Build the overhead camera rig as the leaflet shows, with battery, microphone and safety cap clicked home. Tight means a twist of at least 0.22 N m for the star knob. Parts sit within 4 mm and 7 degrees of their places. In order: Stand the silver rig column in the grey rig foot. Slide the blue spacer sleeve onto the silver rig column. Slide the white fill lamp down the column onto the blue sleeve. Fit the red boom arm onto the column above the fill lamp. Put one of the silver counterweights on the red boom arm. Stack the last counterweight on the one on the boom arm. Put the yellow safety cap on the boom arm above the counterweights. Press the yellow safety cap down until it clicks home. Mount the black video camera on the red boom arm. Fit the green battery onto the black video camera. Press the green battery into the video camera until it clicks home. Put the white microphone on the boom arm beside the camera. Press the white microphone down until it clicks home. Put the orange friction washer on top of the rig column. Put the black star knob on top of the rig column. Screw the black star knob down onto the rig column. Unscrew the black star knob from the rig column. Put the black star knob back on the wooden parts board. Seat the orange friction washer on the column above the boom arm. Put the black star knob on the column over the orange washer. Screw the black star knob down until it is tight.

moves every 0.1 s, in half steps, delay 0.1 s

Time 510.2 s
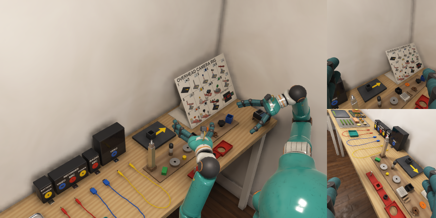C538 R593743544414549489475477594126t500425646i512574647m488574647e673778578 L531721502484506599598511515126t500575645i512426647m488426647e527790428

hold
R502492499e489498505 L502490499
R504474498501500502500e469490509 L505470498501500502500e504472494
R505456498502500504500e461474511 L509452496502500504500e509452487
R505448498e465462509 L507444497e514444483
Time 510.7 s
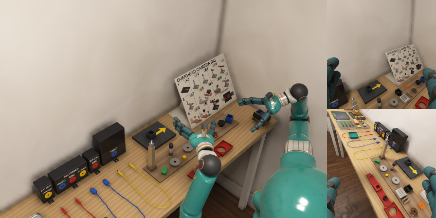C538 R594741543413548489475476594126t500425646i512574647m488574647e670777579 L531718502484506599598512515126t500575645i512426647m488426647e527786428

R504448498e471456504 L504446498501500502500e518446481
R500456500500500500500e478462501 L500458500500500500500e522454477
R494472501499500498500e486476493 L493478503498500496500e528472470
R490494502498500496500e488492492 L487502506498500495500e527492472
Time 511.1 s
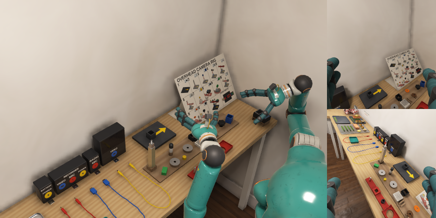C538 R595728543412547489475475594126t500425646i512574647m488574647e664768580 L533705502484505599598513515126t500575645i512426647m488426647e531774424

R492506501e489502494 L488514503
R495508502e493504499 L490514502
R501500502500500500500e498498501
Re498496501
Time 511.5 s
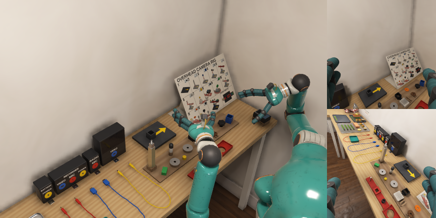C538 R593729544414549489475477594126t500425646i512574647m488574647e662768579 L530708503484507599598511515126t500575645i512426647m488426647e535774420

hold
L502498499
hold
hold
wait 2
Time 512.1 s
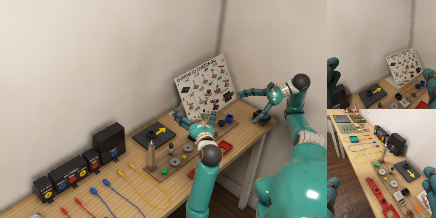C538 R593729544413549489475477594126t500425646i512574647m488574647e661767579 L531707503484506599598511515126t500575645i512426647m488426647e534774420

R498474501498508496500 L492498477
R492450501497516493500 L483498453
R470448507494530487500 L473498431
R446466516490540483500 L468500418
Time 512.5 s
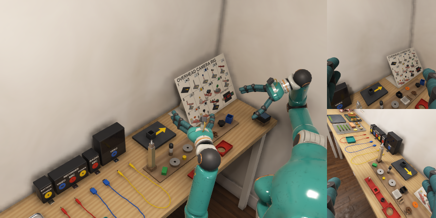C538 R592722544415552495482479596126t500425646i512574647m488574647e663758581 L528707496484506599598512515126t500575645i512426647m488426647e533774417

R427502522490544483500 L465500413
R416534527489542485500 L464500411
R411550531487540486500 L465500413
R411556531485540487500 L467500412
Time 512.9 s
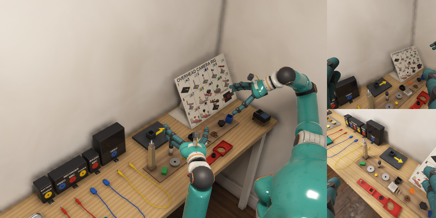C538 R575725550425564516511488599126t500425646i512574647m488574647e667733580 L521707476484506599598511515126t500575645i512426647m488426647e531776405

R417558531486540489500 L464498411
R421562529486538489500 L464498411e498502452
R436570522487534491500e450390443 L464498411e500500456
R455576516489530494500 L465500413e501498453
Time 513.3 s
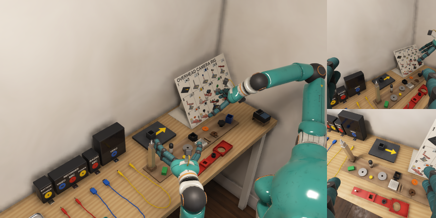C538 R557737557438573530539495592126t500425646i512574647m488574647e664703570 L513706457484506599598512515126t500575645i512426647m488426647e530777393

R477570508489522496500 L466500414e500496452
R492552501493512499500 L467498412e498494452
R500530500 L467500412e499492454
L465500413e502490455
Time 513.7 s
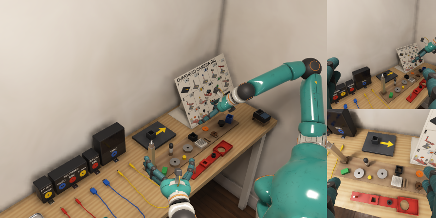C538 R553750558445577533551500586126t500425646i512574647m488574647e654693564 L507707440484506599598512515126t500575645i512426647m488426647e530776383

R500498500500500500500 L465498413e503486457
L465500413e506484440
L465500413e512482429
L469498415e511480440
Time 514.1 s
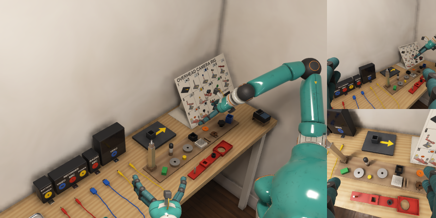C538 R553752558445577533552500586126t500425646i512574647m488574647e654693564 L498707418484506599598512515126t500575645i512426647m488426647e531774372

L474498433e511482451
L481502454e513488455
L489500476e509492472
Le504498489
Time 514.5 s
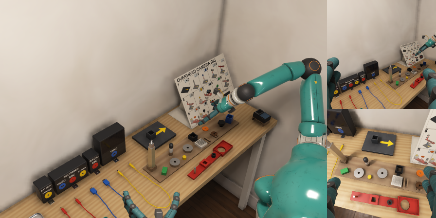C538 R553751558445577533551500586126t500425646i512574647m488574647e654693564 L493707405484506599598512515126t500575645i512426647m488426647e533770360

hold
L501500502
B501500499
B507499492
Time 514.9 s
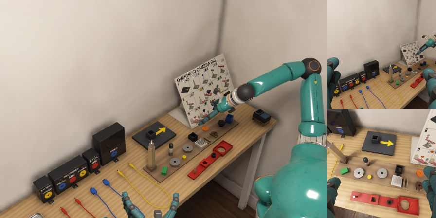C538 R553751558445577533552500586126t500425646i512574647m488574647e654693564 L493707405484506599598512515126t500575645i512426647m488426647e534770358

B519498480
B533497465
B545495452
B554493443
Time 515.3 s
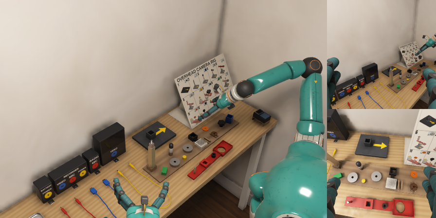C538 R554751565447576536556500583126t500425646i512574647m488574647e654693566 L485706415489506599599512510126t500575645i512426647m488426647e522770368

B559492438
B561491435
B559491436
B554492442
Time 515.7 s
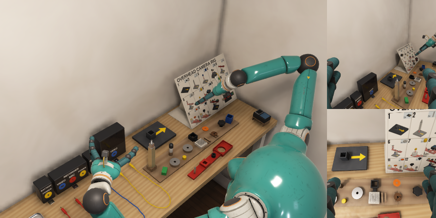C538 R555751595456577547572500569126t500425646i512574647m488574647e655693572 L457707462511506599599512489126t500575645i512426647m488426647e488770402

B546494450
B536496461
B523498474
B510499489
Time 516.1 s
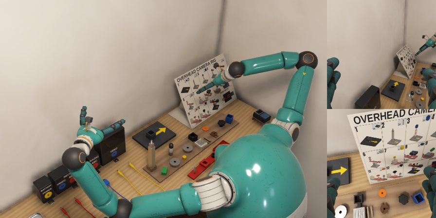C538 R560752614463577552581500558126t500425646i512574647m488574647e656693578 L444707497525507597596511475126t500575645i512426647m488426647e465770436

hold
hold
hold
hold
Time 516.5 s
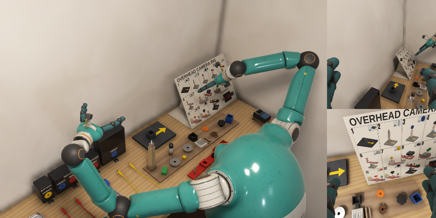C538 R562751614463577553582500557126t500425646i512574647m488574647e656693578 L445706498526506596596512474126t500575645i512426647m488426647e463770440

hold
hold
hold
hold
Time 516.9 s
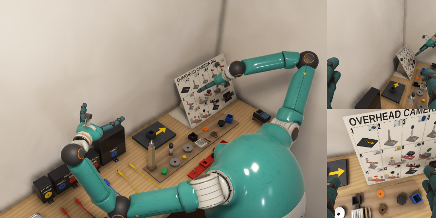C538 R561751614463577553582500557126t500425646i512574647m488574647e656693578 L444707498525506597596512474126t500575645i512426647m488426647e463770440

hold
hold
hold
R505498502500502500500
R510496507499504503500
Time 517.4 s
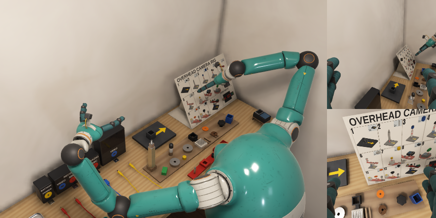C538 R561751614463577553582500557126t500425646i512574647m488574647e656693578 L444707499525506597596512474126t500575645i512426647m488426647e463770440

R516494511500506504500
R520494515500508504500e520512500
R524494515498510505500e521512497
R527494516499512507500e527520501
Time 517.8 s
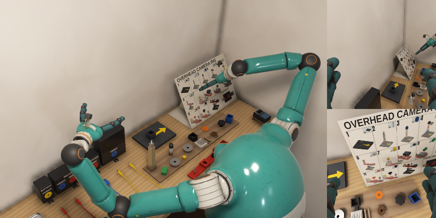C538 R565750617464576554584502554126t500425646i512574647m488574647e660696579 L444707499525506596596512474126t500575645i512426647m488426647e463770440

R530496517497514508500e528526505
R531498519495514509500e528528505
R530502517495514509500e527534507
R525506513493514510500e525542513
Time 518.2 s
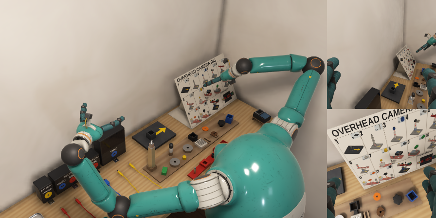C538 R571749621464575555589509545126t500425646i512574647m488574647e666701580 L444706498525506597596512474126t500575645i512426647m488426647e463770440

R520510511492514510500e523548516
R515514509492512510500e517550519
R508520503491510509500e510554522
R498522496489508509500e503554527
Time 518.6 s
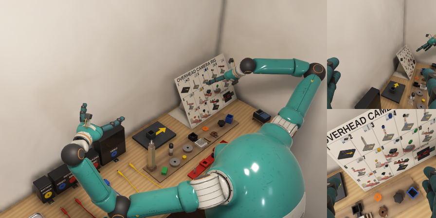C538 R575751623464576555592517536126t500425646i512574647m488574647e671712583 L444707498525506596596512474126t500575645i512426647m488426647e463770440

R487526491488506508500e492556532
R473524484488502508500
R466528478487498506500
R459522472491496504500e462548537 Le500496500
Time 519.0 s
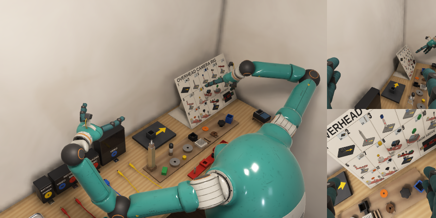C538 R574756622462578550592526530126t500425646i512574647m488574647e669724590 L444707498525506597596512474126t500575645i512426647m488426647e463770440

R450520466492494501500e452542539
R443514460494492501500e438534539
R440512455496488500500e432528535
R438506449499486498500e427518533
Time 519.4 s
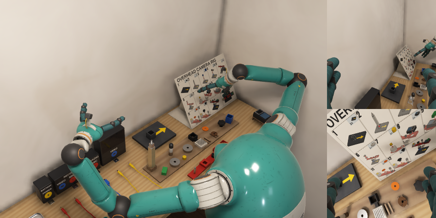C538 R563761614458580542590531531126t500425646i512574647m488574647e659734598 L445706498525506597596512474126t500575645i512426647m488426647e463770440

R439502446502486495500e419508530
R441496446504486494500e417500524
R446492443508486494500e420492518
R450494443510486493500e421486514
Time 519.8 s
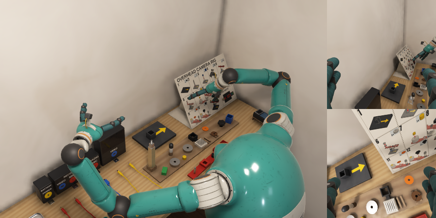C538 R551762604457582539588528539126t500425646i512574647m488574647e642736605 L444706498525506597596512474126t500575645i512426647m488426647e463769440

R454490446513486494500e423478508
R459486448515486493500e425474503
R464486450515488493500e429470499
R470486457515490493500e436468494
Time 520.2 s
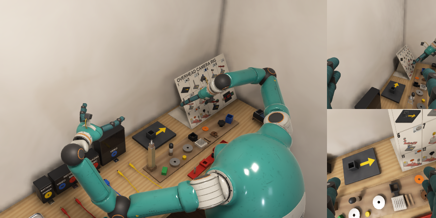C538 R539760591457580542584518552126t500425646i512574647m488574647e624732607 L444707499525507596596512474126t500575645i512426647m488426647e463770440

R475486463515490495500e446470491
R480486465515492495500e451470489
R484490470514492496500e458472488
R487490475514494496500e465474490
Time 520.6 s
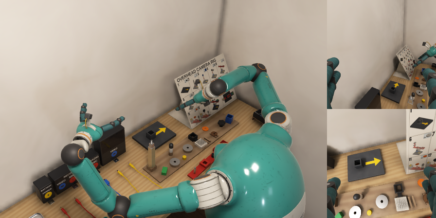C538 R534757582457577548580508559126t500425646i512574647m488574647e612725605 L444707499525506597596512474126t500575645i512426647m488426647e463770440

R489492481510496498500e472480491
R492490486509496500500e481482491
R496496491506498499500
hold
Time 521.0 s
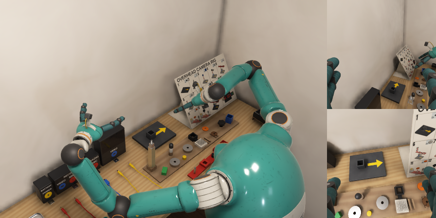C538 R531755577456573553578501563126t500425646i512574647m488574647e605720603 L444707498525506597596512474126t500575645i512426647m488426647e463770440

hold
R500500500
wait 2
R485500481502498499500t500505500i500495500m500495500e478482490
R469502461t500512500i500488500m500488500e454466477
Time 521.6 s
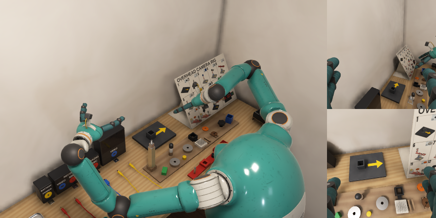C538 R531754577456572554578501563126t500425646i512574647m488574647e604719602 L444707498525506597596512474126t500575645i512426647m488426647e463770440

R451506441503498501500t500511500i500489500m500489500e433454464
R443512427502496504500t500510499i500490499m500490499e419452451
R440520420502496504500t500507500i500489500m500489500e411464443
R441526421503496503500t500506500i500489500m500489500e408488442
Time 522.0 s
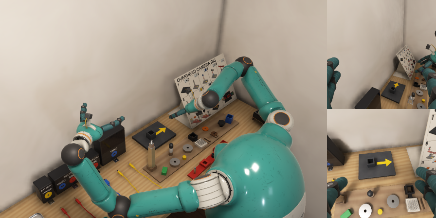C538 R521756565455571554576500564106t500438646i512561647m488561647e590710594 L444707499525507597596512474126t500575645i512426647m488426647e463770440

R442532421503494503500t500505500i500488500m500488500e411502439
R445544422t500506500i500489500m500489500e418496434
R443542422502496504500t500507500i500489500m500489500e423496427
R446542423503494503500t500508500i500488500m500488500
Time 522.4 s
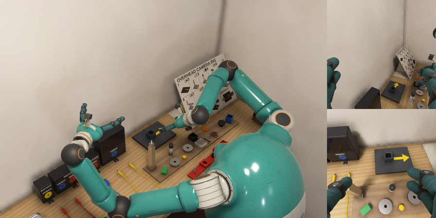C538 R510762549453570554575500566087t500444646i512548647m488548647e571708580 L444707499525507597596512474126t500575645i512426647m488426647e463770440

R447544425t500509500i500488500m500488500
R449544435501496502500t500509500i500488500m500488500
R461542463502496504500t500509500i500495500m500495500
R475538489t500509500i500495500m500495500
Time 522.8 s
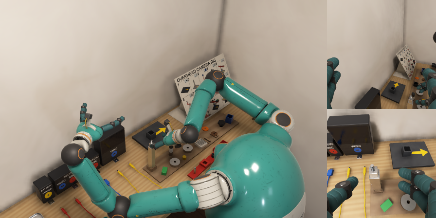C538 R497773531450568554573499568060t500455646i512533647m488533647e556713565 L444707498525507597596512474126t500575645i512426647m488426647e463770440

R490524502t500512500
Rt500504499i500495499m500495499
Rt500519495i500484496m500484496
Rt500504499i500498499m500498499
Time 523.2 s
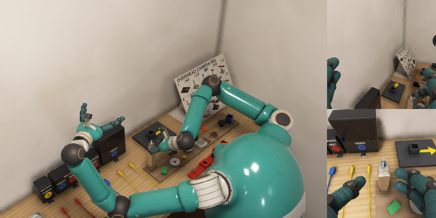C538 R493778530449567554572500569044t500467646i512528647m488528647e554717563 L444707499525507597596512474126t500575645i512426647m488426647e463770440

R498502501t500517496i500491498m500491498
R493514510500498500500t500495502i500508502m500508502
R490530517498498501500
R487538521
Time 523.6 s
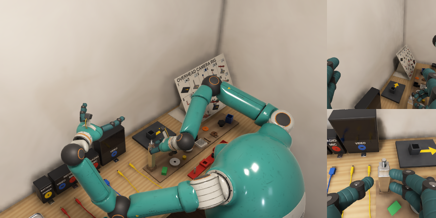C538 R493779531448567553572500570024t500479643i512520645m488520645e554717563 L444706498525506597596512474126t500575645i512426647m488426647e463770440

R487538519499498503500
R489532516
R492524510
R494512505
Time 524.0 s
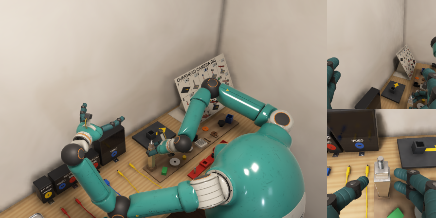C538 R490786535447567552571501570039t500471645i512527647m488527647e554722566 L444707499525506597596512474126t500575645i512426647m488426647e463770440

R498504501
R500500500
Rt500504500i500496500m500496500
Rt500505500i500495500m500495500
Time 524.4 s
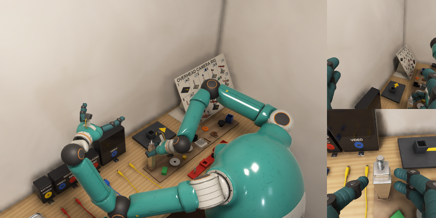C538 R489788536447567552571501570040t500471645i512528647m488528647e554724566 L444706498525506597596512474126t500575645i512426647m488426647e463770440

Ri500495500m500495500
Rt500505500i500495500m500495500
Rt500505500i500495500m500495500
Ri500495500m500495500
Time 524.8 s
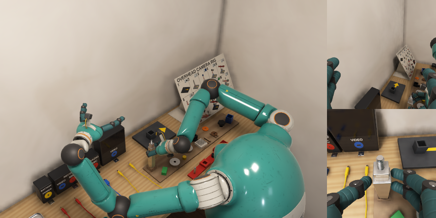C538 R489789536447567552571501570029t500476645i512522647m488522647e554724566 L444707498525506597596512474126t500575645i512426647m488426647e463770440

Rt500504500i500495500m500495500
Rt500501500i500499500m500499500
Rt500510496i500493497m500493497
Rt500519492i500486494m500485494
R500498500t500526487i500480491m500480491
R500482500t500525488i500481492m500481492
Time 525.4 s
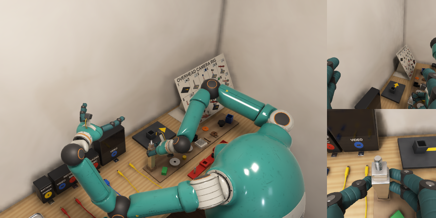C538 R489789536447567552571501570021t500480645i512518646m488518646e554724566 L444707498525506597596512474126t500575645i512426647m488426647e463770440

R499464503i500481492m500480492
R498458521
R497460543
R495466572
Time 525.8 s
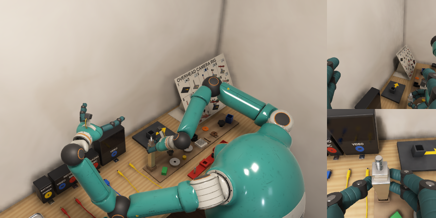C538 R489783537447567552571501570019t500481644i512517646m488518646e556720568 L444706498525506597596512474126t500575645i512426647m488426647e463770440

R496472594
R496476603501498497500
R494476604
R494476604
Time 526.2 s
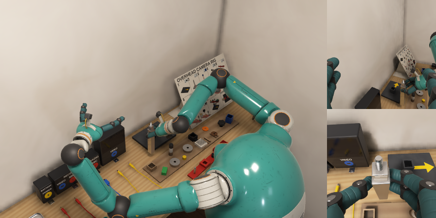C538 R488776556447567552571501571019t500481644i512517646m488518646e566716579 L444707499525506597596512474126t500575645i512426647m488426647e463770440

R494476604e553490540
R495476601e550490533
R495482592
R498504564
